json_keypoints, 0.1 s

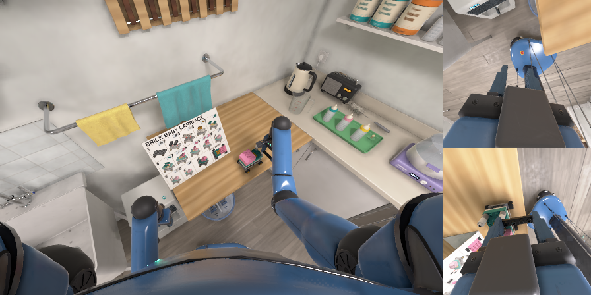R 567 -281 132, 0 1 -100, -86 -51 0, 63. L 264 234 91, 0 0 -100, 0 -100 0, 40. Base. Head -3 54. Camera 103 -4 840, 59 -3 -80, -5 -100 0
{"right": {"points": [566.7, -281.7, 251.6, 602.5, -259.7, 131.8, 531.1, -302.5, 131.5]}, "left": {"points": [264.3, 233.9, 210.7, 264.4, 203.8, 90.7, 264.3, 264.2, 90.7]}, "base": [0.0, 0.0, 0.000], "head": [-0.055, 0.935]}

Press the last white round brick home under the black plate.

{"right": {"points": [578.4, -275.5, 257.1, 609.6, -256.2, 137.1, 546.8, -293.9, 137.1]}, "left": {"points": [264.7, 233.8, 210.9, 264.8, 203.7, 90.9, 264.7, 264.1, 90.9]}, "base": [0.1, -0.1, 0.000]}
